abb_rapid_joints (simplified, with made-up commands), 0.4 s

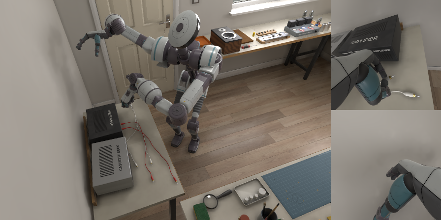R joints 85 108 -11 138 63 -100 129, 493 -536 554, 75 -12 -65, 1 -98 19, 119, tips 21 -14 152, 30 130 154, 6 130 155. L joints 106 -6 -90 113 46 -100 101, 431 -342 71, -17 -5 -98, -96 25 15, 0, tips 24 -45 132, 28 -69 135, 9 -55 79. Torso joints 346. Base. Camera 1464 499 1277, -64 -32 -70, -42 91 -4
T_ROB_R: MoveAbsJ [84.9,108.1,-10.8,138.0,62.6,-99.8,128.7], v10, fine, tool0;
T_ROB_R: g_MoveTo 119.0;
T_ROB_R: Set_thumb [21.3,-13.6,151.9];
T_ROB_R: Set_index [30.0,129.6,153.6];
T_ROB_R: Set_middle [5.7,130.3,154.5];
T_ROB_L: MoveAbsJ [105.8,-6.4,-89.9,112.7,45.8,-99.6,101.2], v10, fine, tool0;
T_ROB_L: g_MoveTo 0.0;
T_ROB_L: Set_thumb [23.8,-45.0,131.9];
T_ROB_L: Set_index [27.6,-68.9,135.2];
T_ROB_L: Set_middle [9.0,-55.4,78.9];
Set_torso [346.1];
Set_base [0.0,0.0,0.0];

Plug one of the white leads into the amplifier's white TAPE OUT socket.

T_ROB_R: MoveAbsJ [84.8,108.0,-10.9,138.1,62.6,-99.8,128.8], v10, fine, tool0;
T_ROB_L: MoveAbsJ [111.2,-3.3,-89.9,112.1,57.9,-100.8,117.1], v150, fine, tool0;
T_ROB_L: g_MoveTo 0.5;
T_ROB_L: Set_thumb [27.2,-64.1,121.6];
T_ROB_L: Set_index [31.4,-49.7,122.5];
T_ROB_L: Set_middle [9.1,-56.2,78.3];
Set_base [0.1,-0.1,0.0];
